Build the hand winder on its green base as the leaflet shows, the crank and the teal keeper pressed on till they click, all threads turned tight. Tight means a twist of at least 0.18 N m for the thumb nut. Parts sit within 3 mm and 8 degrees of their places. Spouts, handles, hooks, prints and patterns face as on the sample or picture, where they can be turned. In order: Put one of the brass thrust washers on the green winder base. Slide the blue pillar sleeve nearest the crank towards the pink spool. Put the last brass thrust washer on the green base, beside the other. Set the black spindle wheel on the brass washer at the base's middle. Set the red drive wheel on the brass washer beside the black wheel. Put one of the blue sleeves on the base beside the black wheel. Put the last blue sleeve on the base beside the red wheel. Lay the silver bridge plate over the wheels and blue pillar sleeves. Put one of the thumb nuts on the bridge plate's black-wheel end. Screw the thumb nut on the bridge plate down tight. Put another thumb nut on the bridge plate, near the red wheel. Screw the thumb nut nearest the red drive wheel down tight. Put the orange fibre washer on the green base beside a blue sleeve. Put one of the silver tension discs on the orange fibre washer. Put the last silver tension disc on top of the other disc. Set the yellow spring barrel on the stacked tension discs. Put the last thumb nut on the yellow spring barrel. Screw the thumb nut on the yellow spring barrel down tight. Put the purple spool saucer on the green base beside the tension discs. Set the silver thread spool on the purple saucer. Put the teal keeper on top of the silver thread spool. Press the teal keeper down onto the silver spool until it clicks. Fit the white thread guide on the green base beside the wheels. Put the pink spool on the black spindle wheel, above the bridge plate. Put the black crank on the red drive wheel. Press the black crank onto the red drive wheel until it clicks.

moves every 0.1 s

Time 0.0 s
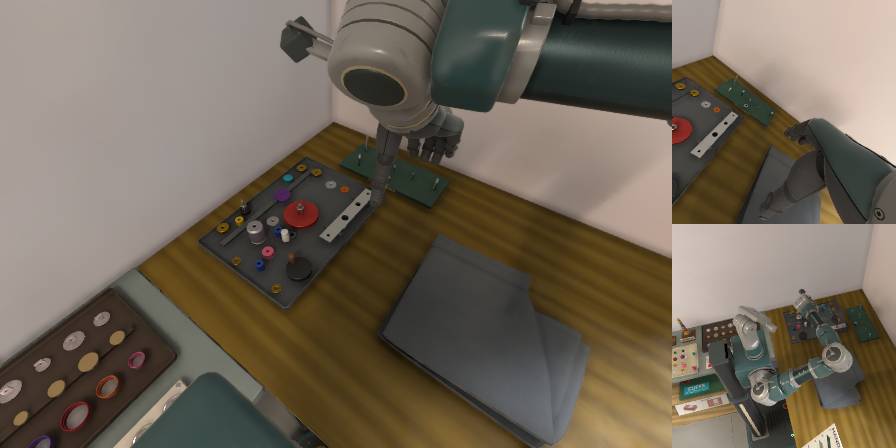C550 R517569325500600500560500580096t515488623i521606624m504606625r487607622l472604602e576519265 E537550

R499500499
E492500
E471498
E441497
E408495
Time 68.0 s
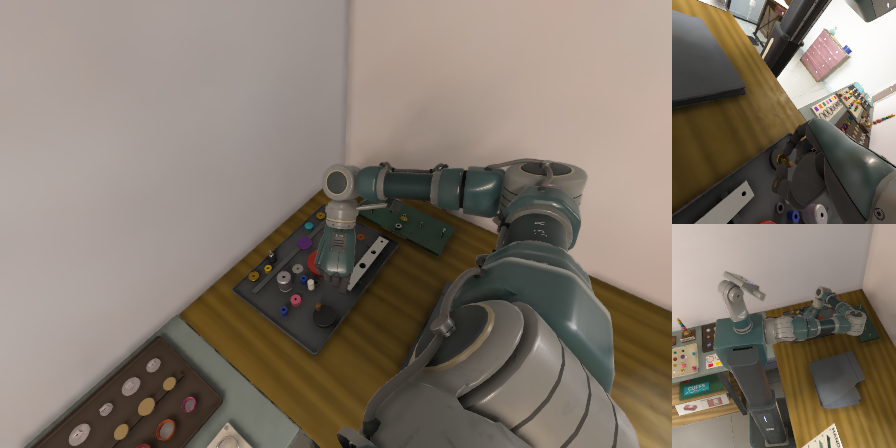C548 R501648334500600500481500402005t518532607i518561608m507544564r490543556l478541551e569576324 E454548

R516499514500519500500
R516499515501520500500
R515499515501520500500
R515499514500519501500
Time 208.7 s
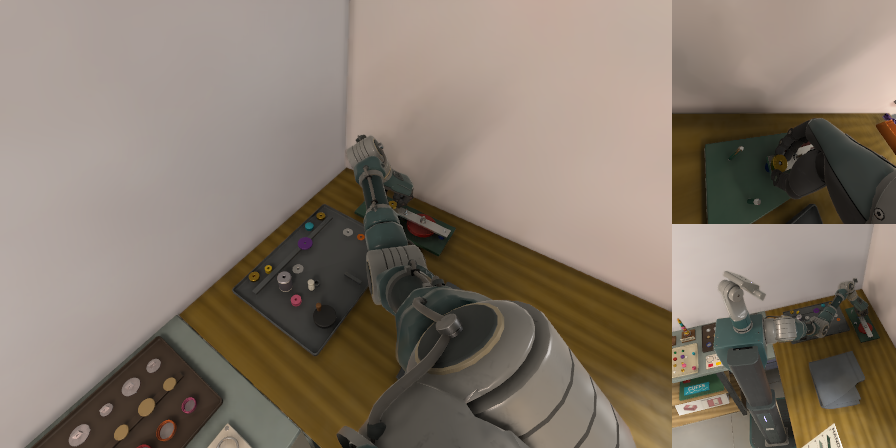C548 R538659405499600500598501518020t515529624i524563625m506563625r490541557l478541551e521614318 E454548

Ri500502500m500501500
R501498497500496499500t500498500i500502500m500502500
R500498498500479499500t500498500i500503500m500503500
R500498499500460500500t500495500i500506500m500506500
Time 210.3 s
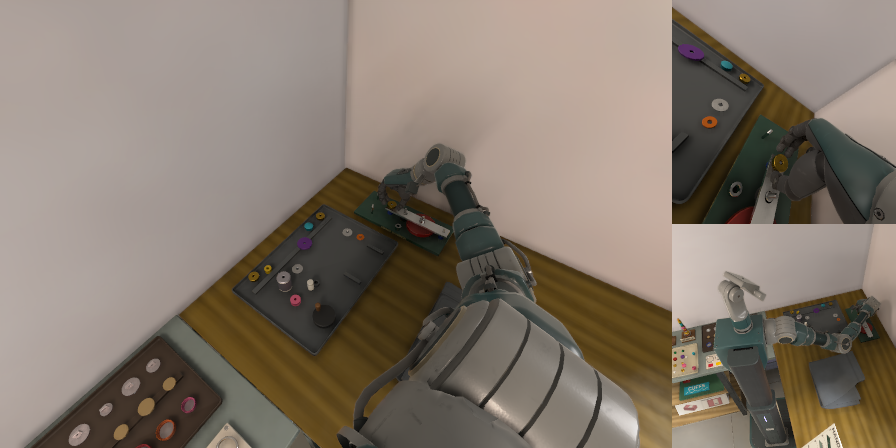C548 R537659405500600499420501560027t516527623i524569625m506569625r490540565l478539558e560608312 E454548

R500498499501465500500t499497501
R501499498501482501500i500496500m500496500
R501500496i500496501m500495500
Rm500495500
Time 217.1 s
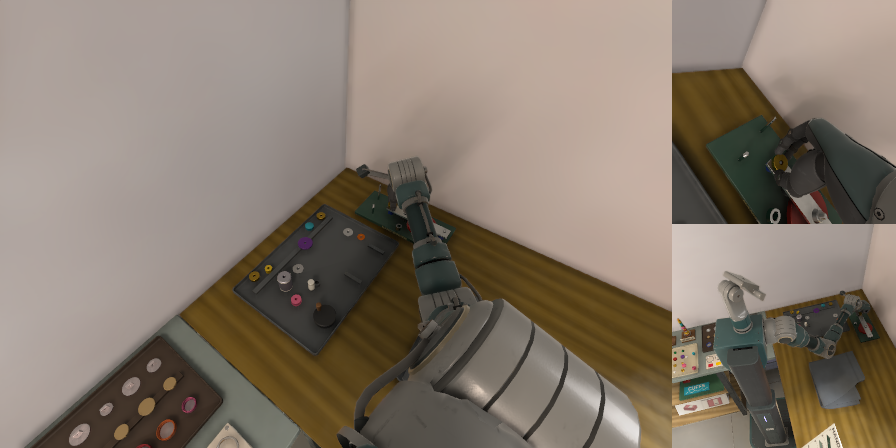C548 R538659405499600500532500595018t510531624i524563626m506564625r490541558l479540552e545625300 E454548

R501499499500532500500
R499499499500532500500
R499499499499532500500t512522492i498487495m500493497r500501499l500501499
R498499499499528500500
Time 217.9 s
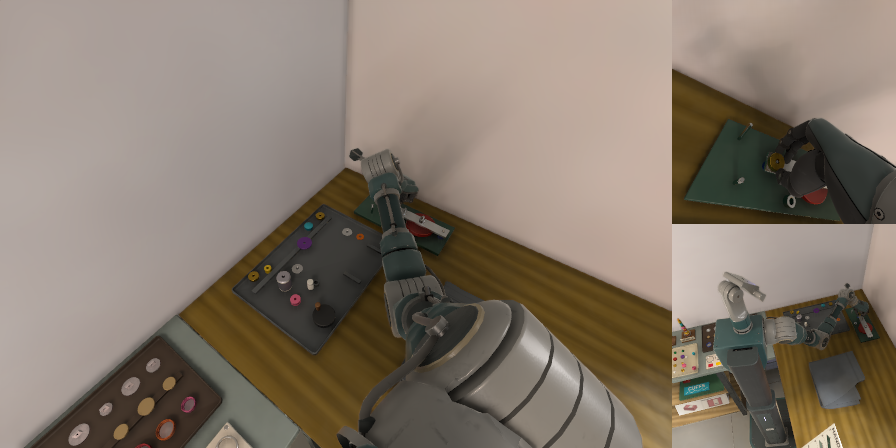C548 R538659405500600500576500564013t509533623i525564625m506558623r490542556l478542551e530624307 E454548

R497498501500503500500t517521492i497486495
R497498501500511500500
R496498502500516501500
R496498502500511501500
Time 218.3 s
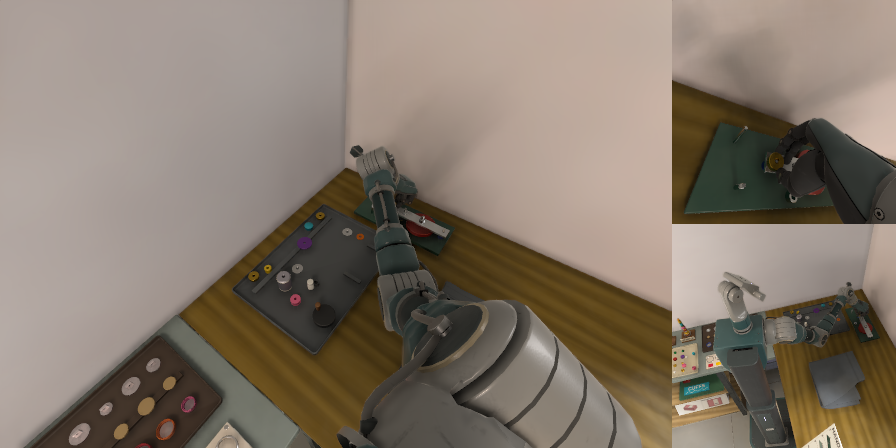C548 R538659405500600499586500552011t509534623i524564625m506557623r489543556l478542551e526623309 E454548

hold
Ri497485494
R496498503501500500500
Rt508520493i498487496m500495497
hold
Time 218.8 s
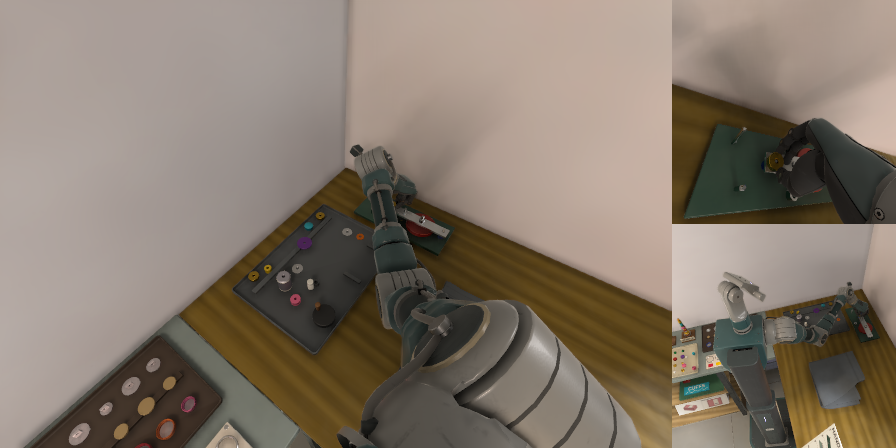C548 R538659405501600500586500550010t509535623i523563625m506556623r489543556l478542551e525622310 E454548

Rt508519494i498488497m500496498
R496497503501500501500t509510497i499493498m500502500r500499502l501499502
R496497503501501501500t508498501i499498499m500507502r500498506l501498505
R496497503500499501500t508486502i500507500m500516503l501497506
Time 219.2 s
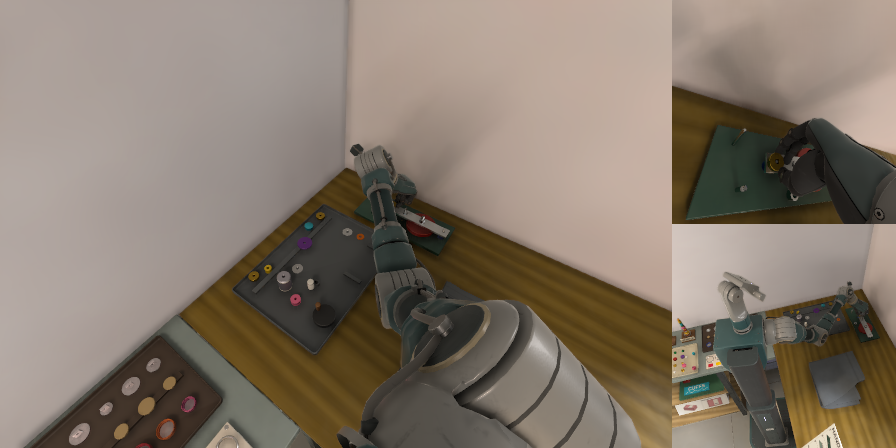C548 R538659405501600500587499549009t507536622i524564625m506556622r490542557l478541552e525622310 E454548

R497497502500491501500t509485502i500508500m500516503r500499507l501498506
R498498501500472500500t509487502i500508500m500513502l500499504
R500499498500455500500t503495500i500503500m500504500r500499503l500500503
R502498497501446500500t500499500m500499500r500500502
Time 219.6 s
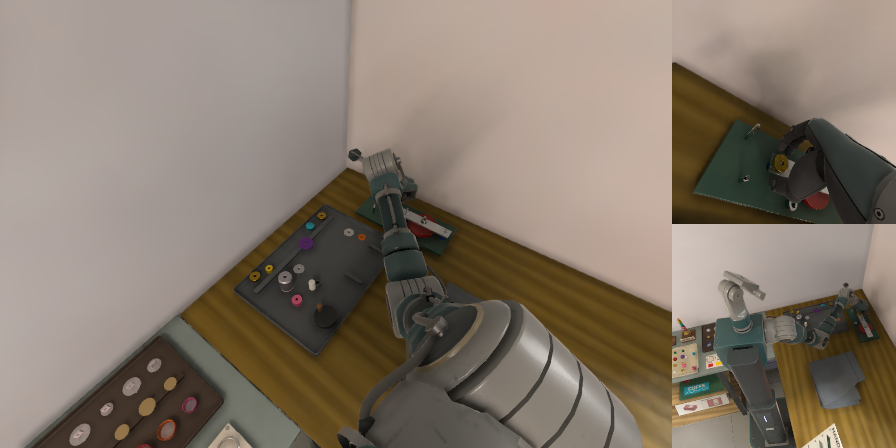C548 R538659405500600499565501576038t517520625i524573625m506574626r490540565l478539559e533625305 E454548

R501497498501444500500t499504500i500497500m500496500
R500498499501444500500t499507500i500499500m500498500
R499499499501445500500t499501500
R500499499501445500500m500501500
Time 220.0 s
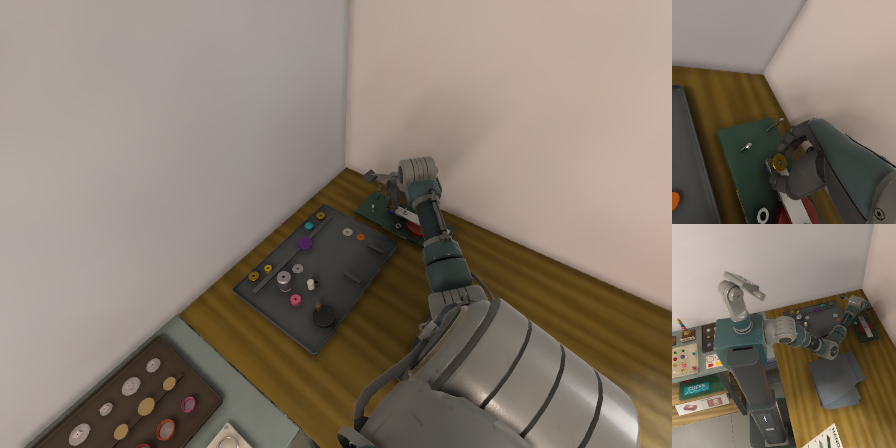C548 R538659405500600499502501600031t516525624i524571625m506571625r490540566l478539560e551622301 E454548

R501498499501451500500t499500500m500499500
R501497499501469501500t500506499i500498500m500497499r500500499l501500499
R500498498501487501500t500501500m500498500r500499500l501500500
Rt500504500i500498500m500498500r500500499
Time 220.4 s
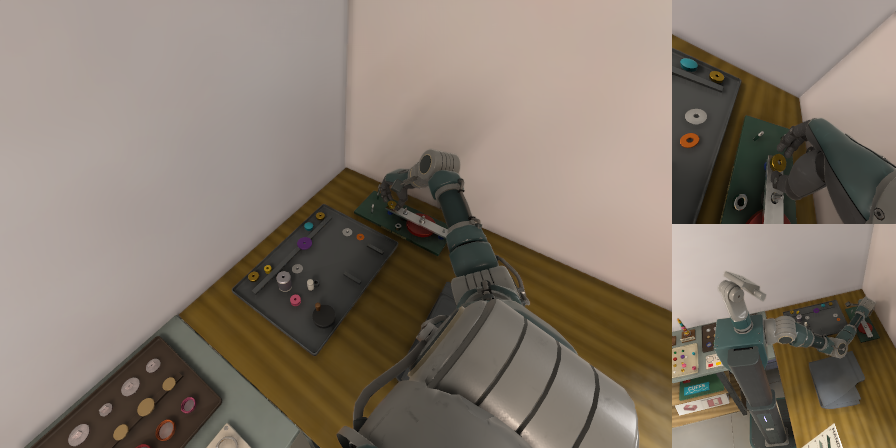C548 R538659405500600500447500585028t515527624i524570625m506569625r490540565l479539559e558616305 E454548

Rt500498500m500501500r500500501
Rt500498500
Rm500501500
hold
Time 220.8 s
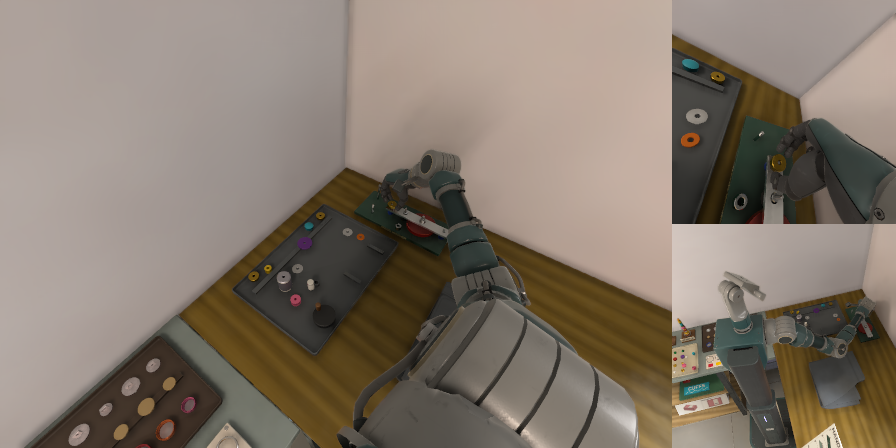C548 R538659405500600500447500585030t515524624i524569625m506570625r490540566l479539560e558616305 E454548

hold
R500500499
hold
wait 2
R499501499500499500500t500501500
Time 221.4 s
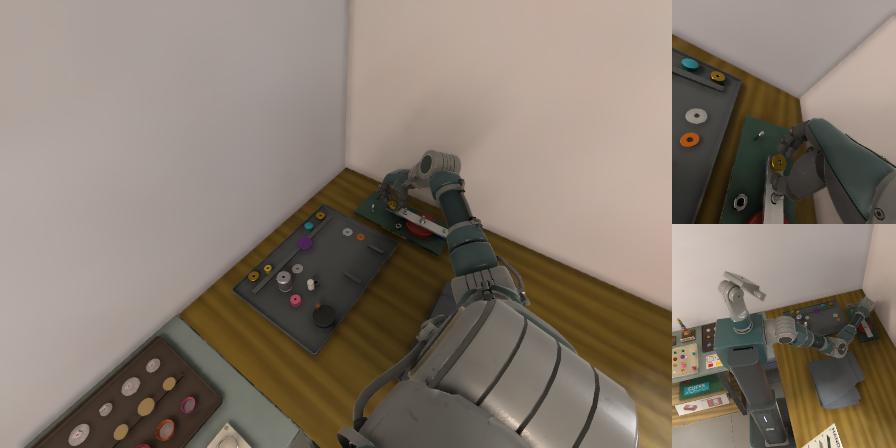C548 R538659405500600500447500585030t515524624i524569625m506570625r490540566l479539560e558616305 E454548

R499502499500498500500t501506499i500497499m500497499r500500499l500500499
R500502498500497500500t500501500i500498500m500498500r501500500l500501500
R500500498500497500500t500504500i500496500m500496500r501500500
R500499498500499500500t500498501m500496501r500500501
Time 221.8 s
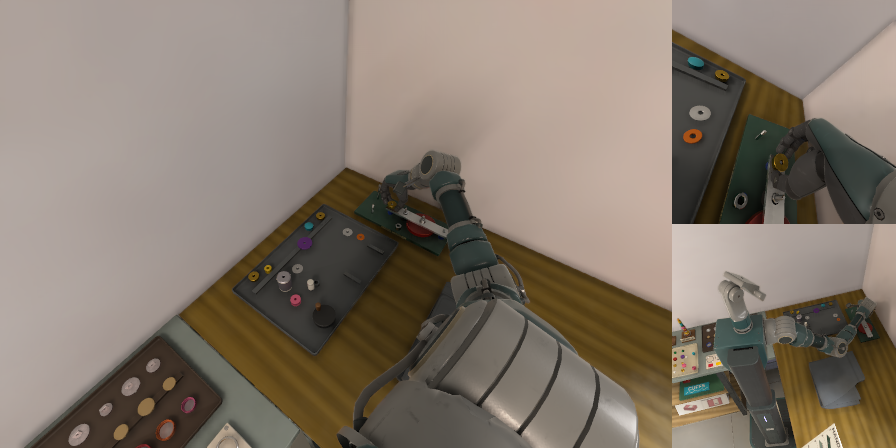C548 R538660405500600500444500583024t515527624i524566625m506567625r491540566l479539560e558615305 E454548

R500498499500502500500i500496500m500496500r499500500
R500498499500503500500i500496500m500495500l500499500
R500499498500504500500t500503499i500499500m500498499
R500499498500512500500t501514497i499496499m500494498r500500498l500500498
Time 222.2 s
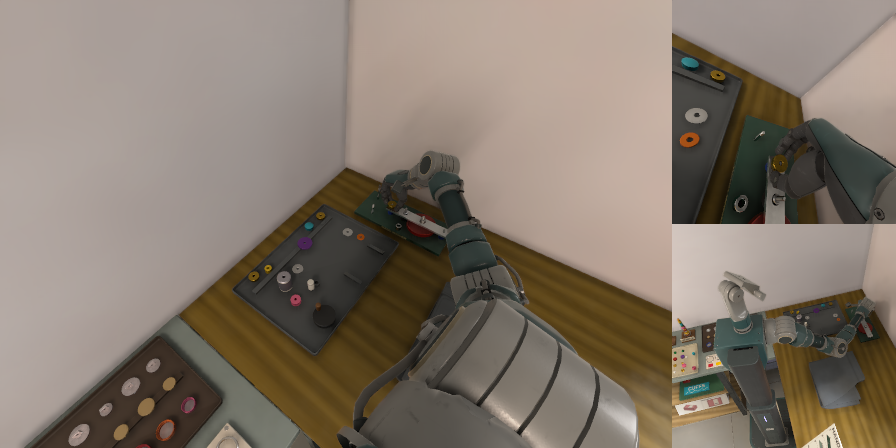C548 R538660405500600500447500585023t515526624i524564625m506564626r490540566l479539560e558616305 E454548

R501499498500522500500t502523493i498491497m499490495r500500497l501500497
R500499498500527500500t503525492i498488496m499488495
R500499499501528500500r500500497l501501497
R501498499501528500500t506524492i498488496m500485494r500500497
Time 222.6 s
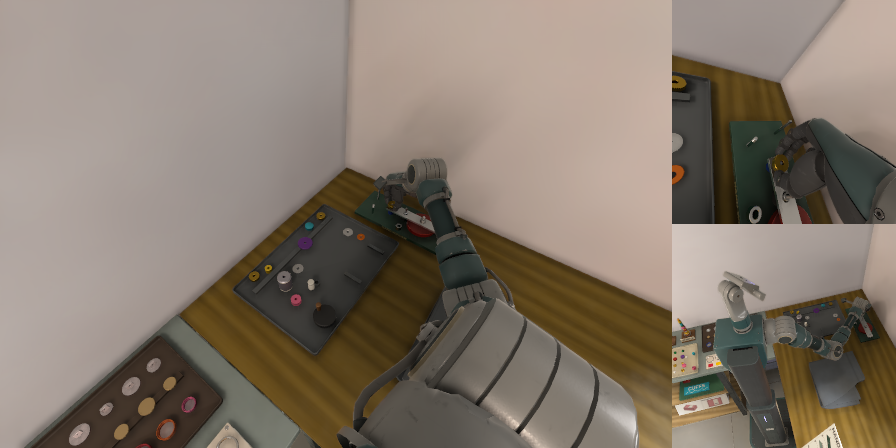C548 R538660405500600500484500599018t511530624i524563625m506563625r490540562l479540556e555620301 E454548

R501498499500526500500t509524491l500500498
R500499499500517500500i498488496m500488495r500500497l500500498
R499499499500507500500
Rt512524492i497488496r500501497l500501498
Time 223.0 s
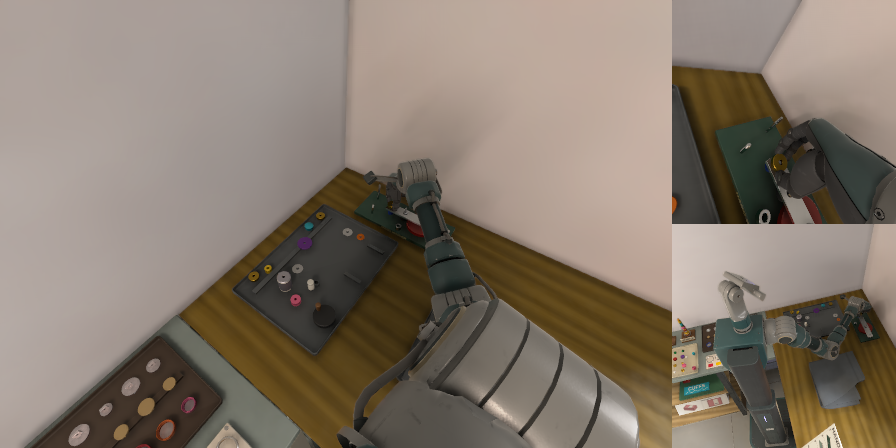C548 R538660406500600500504500600017t509531623i525563625m507562625r490540559l479540554e550623300 E454548

hold
R500498498r500501498l500501498
Rt513525491r500501498l500501498
R500498498500501500500t507513497i499493498m499494498r500500499l500500499
R499498498500502500500t499500500i500499500m500499500r500500501l500499501
Rt500499500i500501500m500501500l500500501
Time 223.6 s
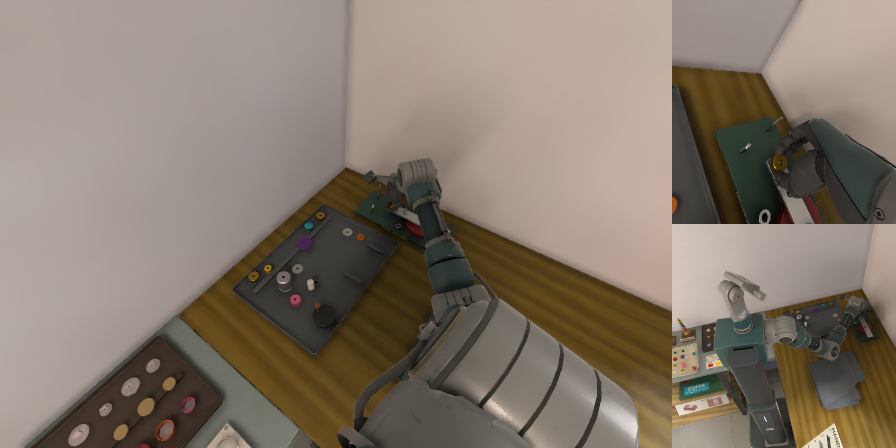C548 R538660405500600500505500600018t509530624i524563625m506563625r490541557l478541552e550623300 E454548

R499497498500500500500t500499500i500502500m500501500l500500501
R500497498500490500500t501501500i500500499m500499500
R500497499500475500500t501500500i500500499m500499499
R501498499500465500500t502495500i500505500m500505499r500499501l501500501
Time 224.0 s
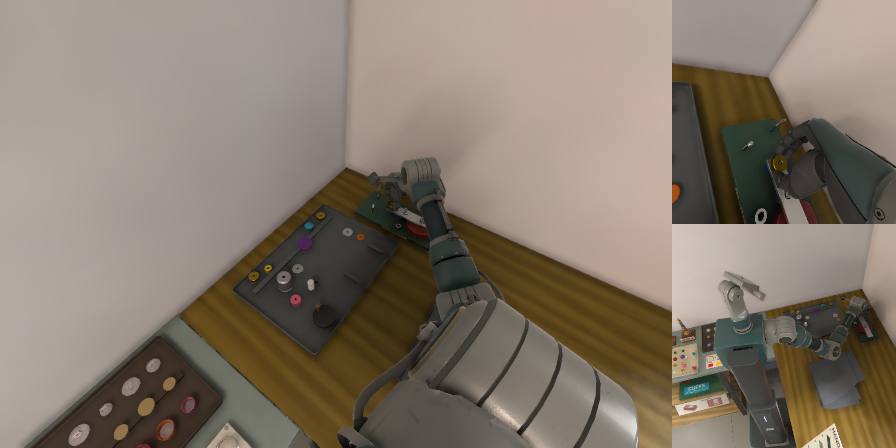C548 R538659405500600500489500599021t509528624i525565625m506565626r490541558l478541553e554621301 E454548

R500498499501461500500t504492500i499508501m500508499r500498503l501499504e517481512
R500499498501468500500t504495500i499504500m500506499
R500498499501482500500t503499500i499500500m500501500r500500502l500499504
Rt502502500i500498500r500500502l500499503
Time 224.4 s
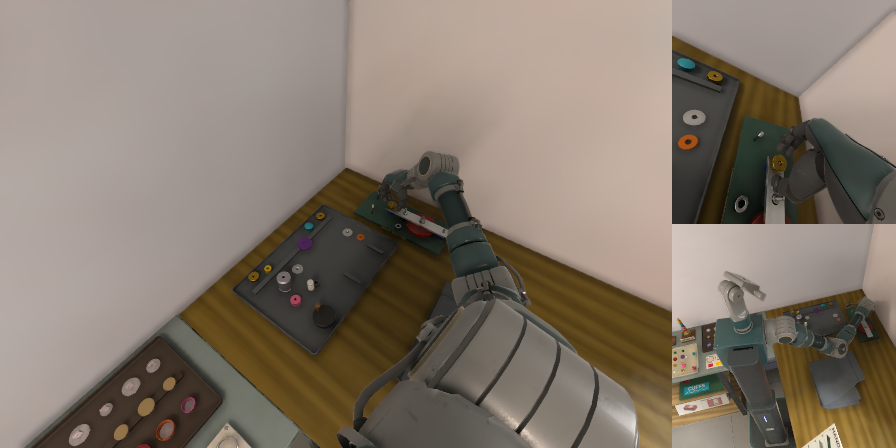C548 R538659405500600500448500585033t513522624i524570625m506571625r490539561l479540556e559615305 E454548

R500499498500499500500r500500502
Rt502501500r500500502
Rr500500502l501500501
hold
R500500498500499500500t500501500i500499500r500501502
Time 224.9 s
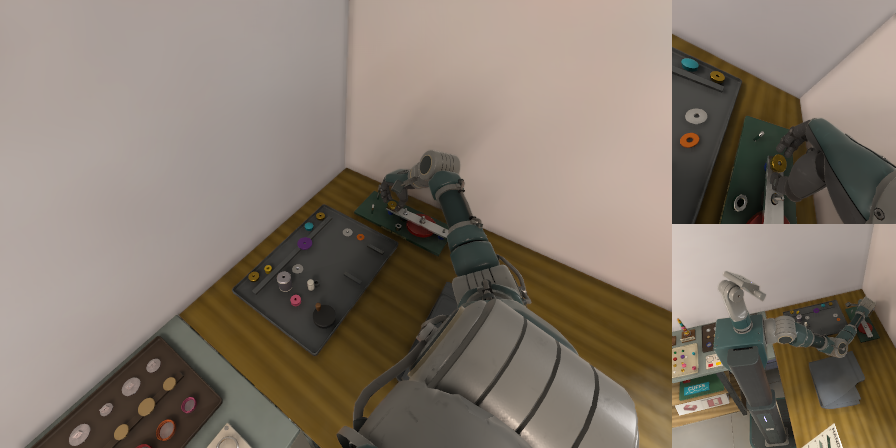C548 R538659405500600500447500585030t515524624i524569625m506570625r490539564l479539559e559615305 E454548

R499501498500498500500t501510498i499495499m500495499r500501500l500500499
R499501498500498500500t500503500i500495500m500496500r500501502l500500501
R500500498500497500500t500502501i500496500m500496500
Rt500495501i500497501m500497501l500500501
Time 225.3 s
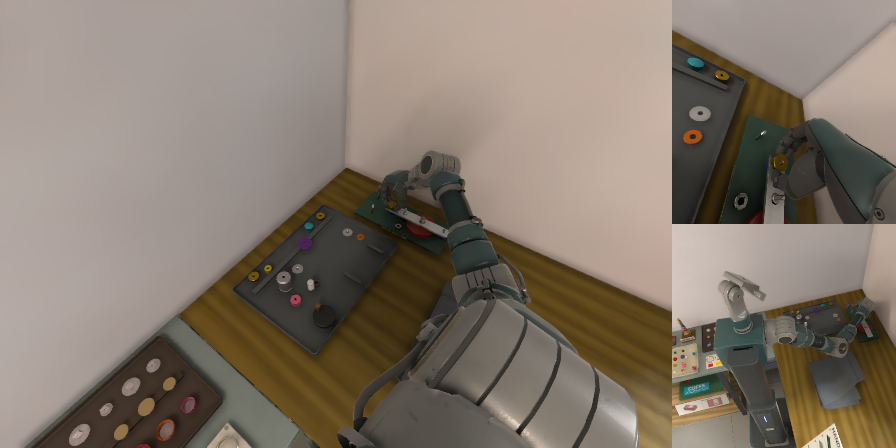C548 R538660405500600500444500583023t515527624i524565625m506566625r490540566l479539560e559615305 E454548

R500499499500501500500i500501500m500496500
R500500498500503500500t500505499i500497499m500498499r500500499l500500499
R500500498500503500500t501518495i499492497m500494497r500500497l500500497
R501499498500508500500t502528491i498487496m499489495l501500497
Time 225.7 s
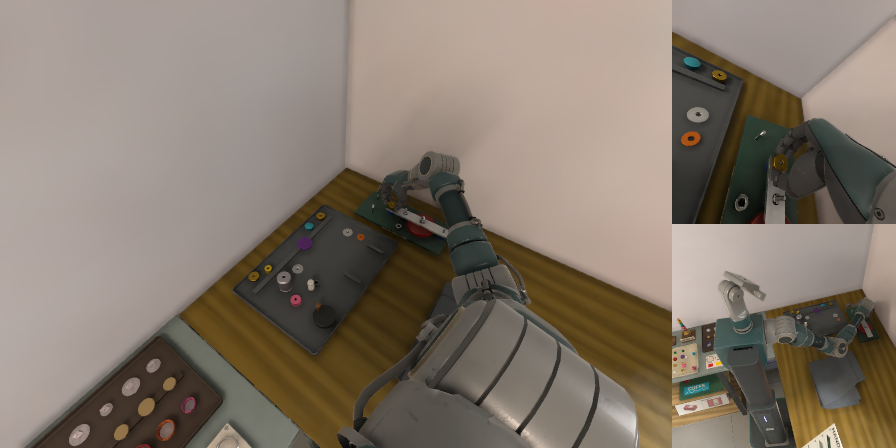C548 R538660405500600500447500585020t515529624i524564625m506564625r490540564l479539558e559615305 E454548

R500498498500517500500t502522493m499490496r500500497
R500498499500525500500m499489496r500500497l501501497
R501498499501528500500t504522492i498487496m500488495
R501499499501528500500t507525491m500487495r500500497
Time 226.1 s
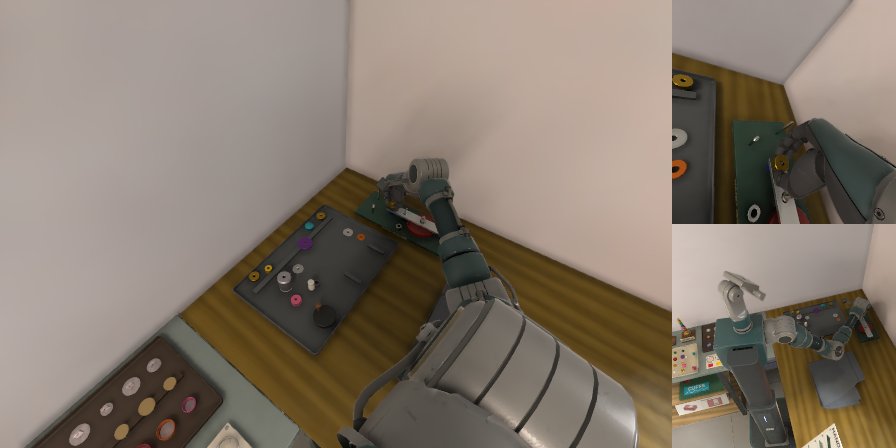C548 R538660405500600500474500597018t511530623i524562625m506564625r491540561l479540555e557619301 E454548

R501499499500528500500r500500497l500500498
R502498499500522500500t511525491m499486494l500500498
R502498499500512500500t513525491r500501497l500500498
hold
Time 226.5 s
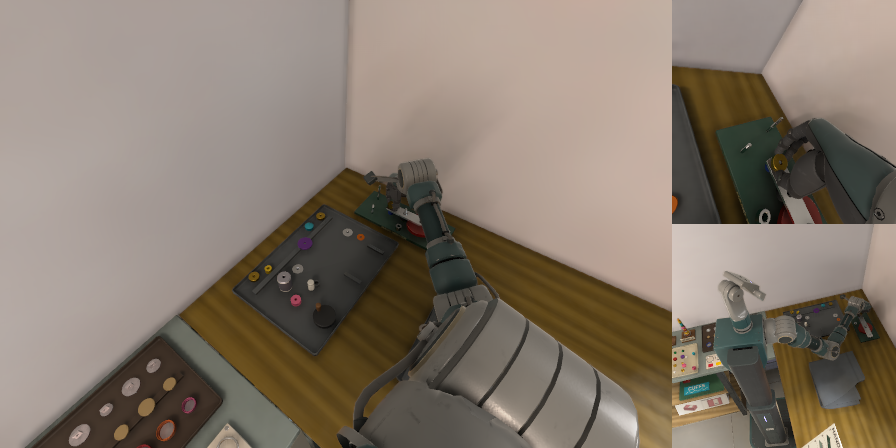C548 R538660405500600500504500600017t509531623i525563625m506562624r491541558l479540553e551623300 E454548

Rt513525491i497486495m499489495r499501498l500501498
hold
hold
Rt514525491r500502499l500501499
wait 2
R499498498500511500500t515525490i496485494m500490496
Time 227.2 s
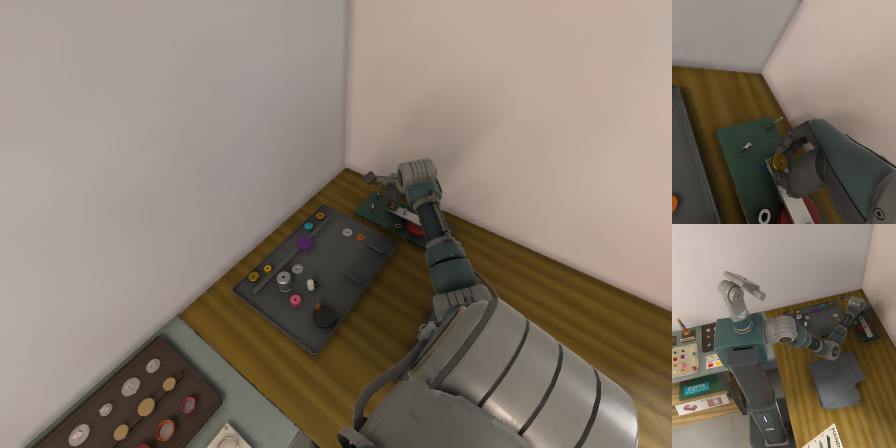C548 R538660405500600500505500600017t512530624i525563625m505562624r490543556l478542551e551623300 E454548

R499498498500521500500
R499499499500526500500
R500499499500526500500
R501499498499526500500t502523491i497487495m500487494
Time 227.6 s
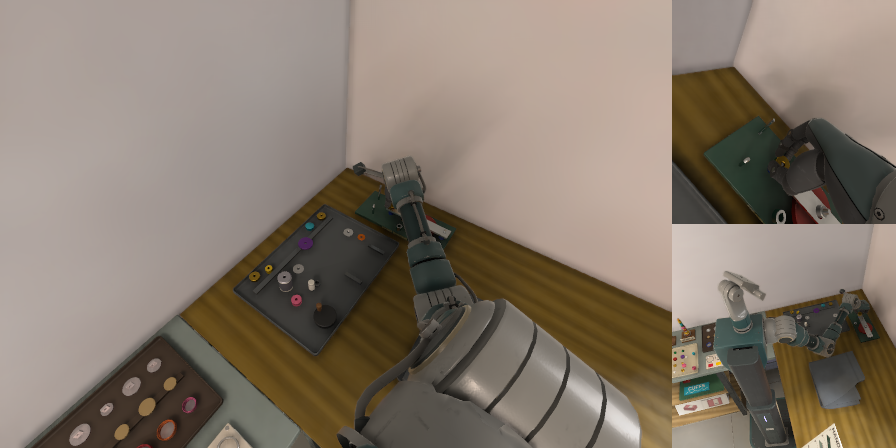C548 R537660406499600501539500592004t527542620i523559624m505564625r490543556l478542550e543625301 E454548

R502499497499524500500t495516494m500485493
R502499495499516500500t491506498i499492497m500489495
Rt492507498i499490497m500486495
hold
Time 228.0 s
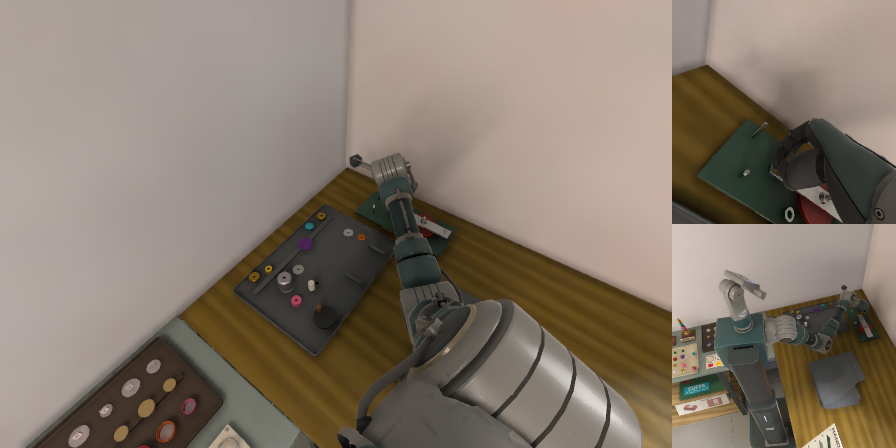C548 R537659406499600501556500583000t527549618i523557624m506563625r490543556l478542550e537625302 E454548

Rt492508497
Rt491505499
R503496494t491500501i499493498m499489496
R503491493t493497501i499494498m500490496
R503488494t492494502i499497499m500492497r500499502l500499501
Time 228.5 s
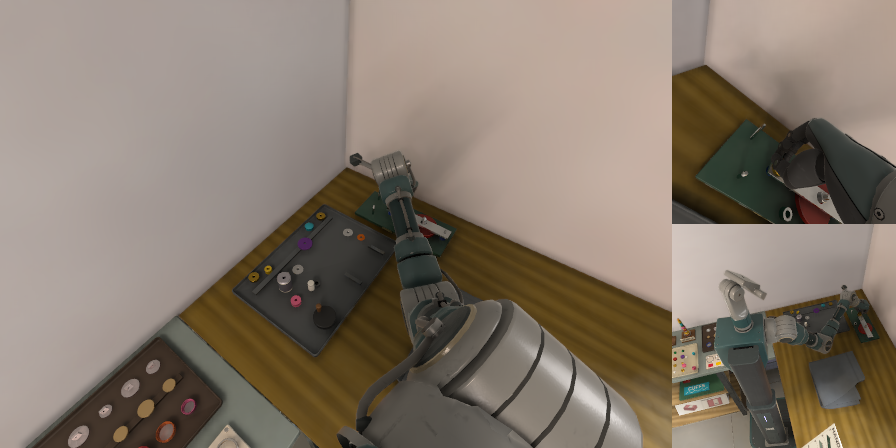C548 R537657405499600500556500583000t525546619i523556624m506561625r490543556l478542550e537625302 E454548

R502487495t491489504i500502500m500496499r500499503l501499503
R500493498t492487504i501505501m500504501r500498508l501498507
Rt495489503i501506501m500506502r500499505l500498505
Rt497494502l500499503
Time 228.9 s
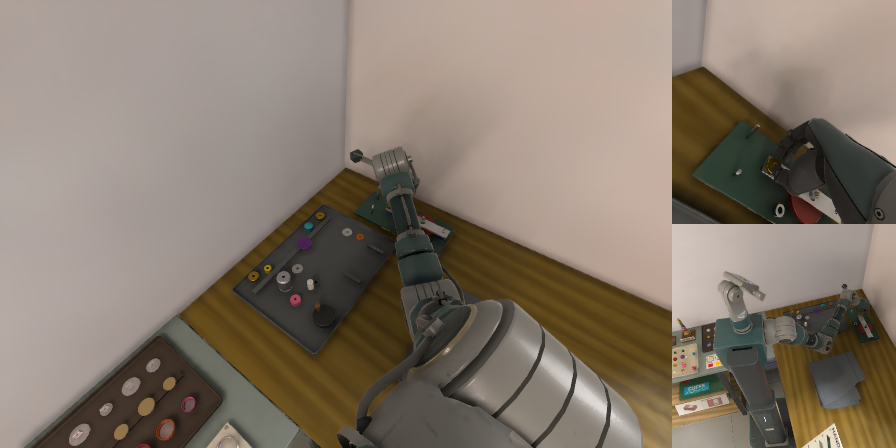C548 R538655406500600500556501583013t516533624i524561625m506561625r490541562l478539556e537624304 E454548

Rr500500502l500500502
hold
Rr500500502
R500495498r500500502l500500502
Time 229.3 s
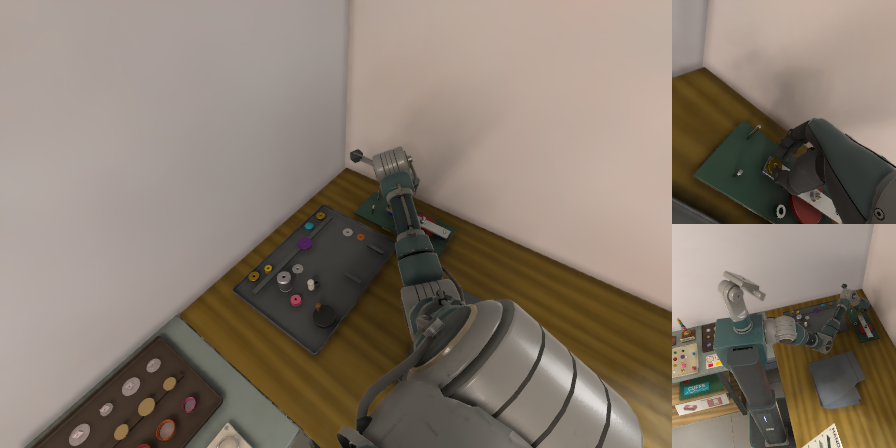C548 R538655405500600500556501583015t515532625i524562625m506562625r490541564l478539558e537624304 E454548

R500489498
R498480497501498500500r500499501
R494473495500494499500
R489473492500489499500t500494500i500506500m500506500
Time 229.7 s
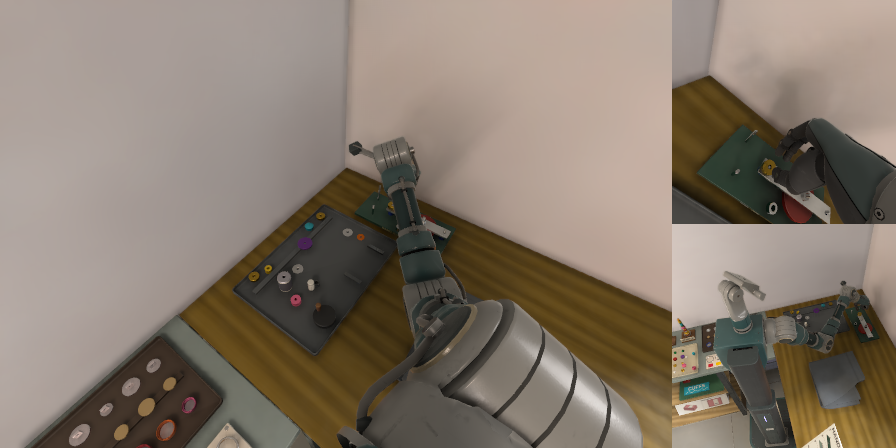C548 R537648405500600500553500585015t515532625i524562625m506562625r490540566l478539560e538624305 E454548

R484481489500484499500t500490500i500510500m500510500
R482490487500482499500
R481496487500481499500
R480498487500480500500
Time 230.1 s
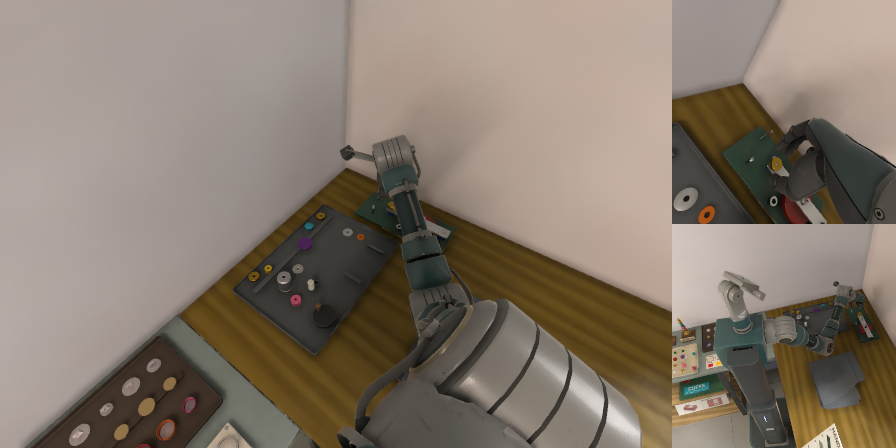C548 R529643401502600500530499595034t515523625i524571625m506572625r490540566l478539560e541625302 E454548

R480500487500480500500
R481499487500481499500
R481499487500481499500
R481499487500481499500
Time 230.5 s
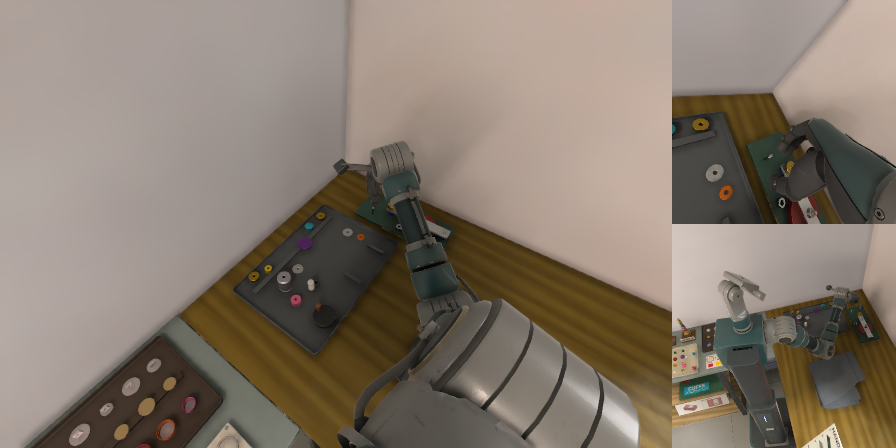C548 R521643396502600501502499600035t515522625i524572625m506572625r490540566l478539560e545626299 E454548

R481500487500481500500
R481499487501480500500
R481499487501480500500
R481499487500481499500
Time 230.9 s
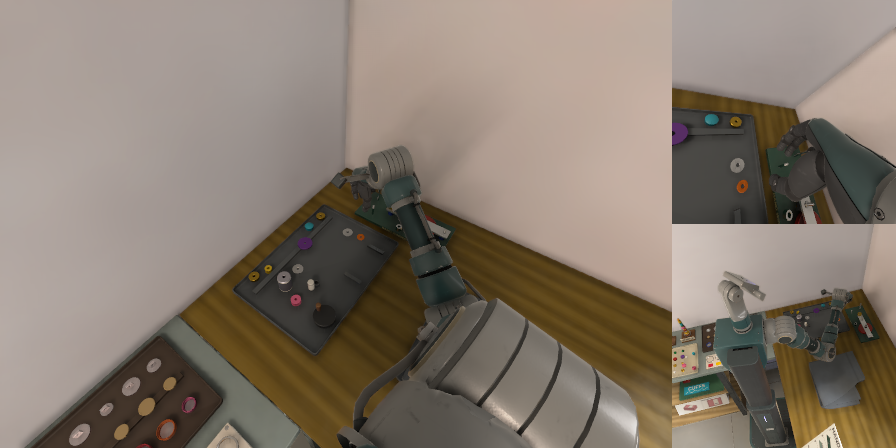C548 R512643390503600502471499596035t515522625i524572625m506572625r490540566l478539560e548626297 E454548

R481499487500481499500
R480499487501481500500
R481499487501481500500
R481499487500481500500
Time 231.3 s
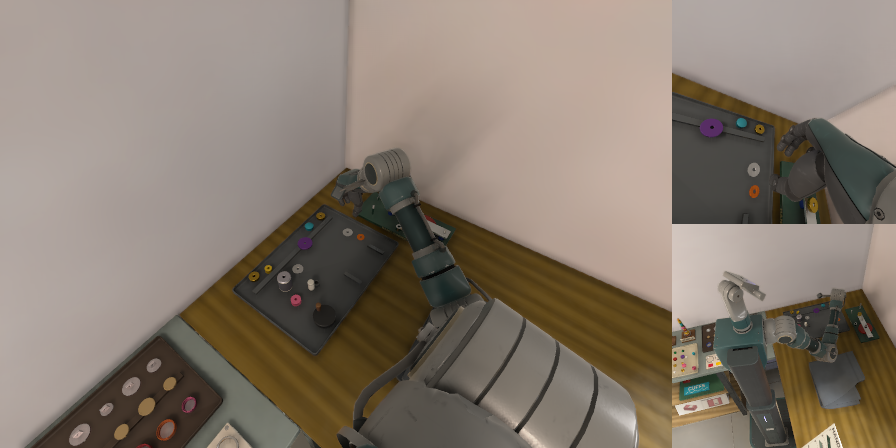C548 R504643385503600504445499584035t515522625i524572625m506572625r490540566l478539560e551625297 E454548

R481499487500481500500
R481500487501481500500
R481500486501480500500
R481499487501480500500
